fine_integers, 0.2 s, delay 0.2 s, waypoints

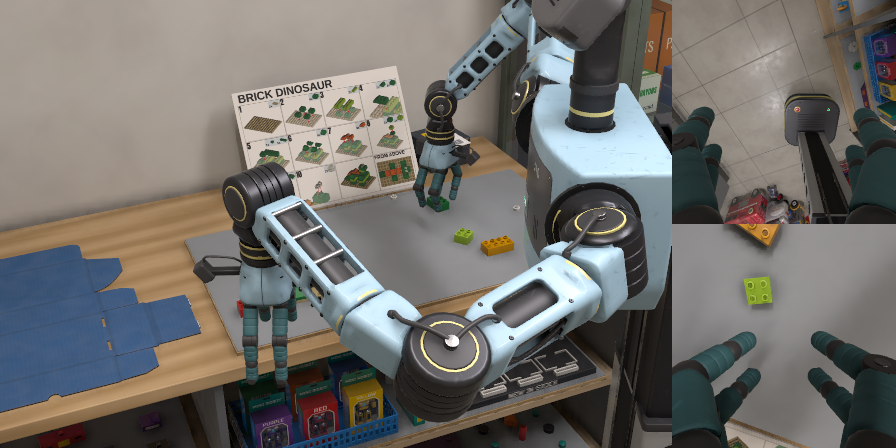R 236 -518 116, 2 1 -100, 55 84 2, 45, tips 19 -31 131, 19 30 131, -19 30 131, -19 -30 131. L 488 229 297, 0 0 -100, 0 -100 0, 112, tips 19 66 131, 19 -66 131, -19 -66 131, -19 66 131. Base. Camera 322 1175 1012, 7 -87 -49, -100 -6 -4
23569,-51815,11625,8920,29996,203,4472,1873,-3057,13105,1857,3035,13116,-1857,2982,13105,-1857,-2972,13105,48833,22854,29720,31412,3,-40,11170,1857,6611,13104,1857,-6611,13102,-1857,-6611,13102,-1857,6615,13100,0,0,0

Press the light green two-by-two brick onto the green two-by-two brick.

19876,-52740,7483,7931,30324,85,4432,1894,-3065,13108,1857,3061,13126,-1857,3005,13109,-1857,-2919,13120,48871,22750,29724,31414,9,-21,11170,1857,6611,13104,1857,-6611,13102,-1857,-6611,13103,-1857,6615,13100,16,3,1
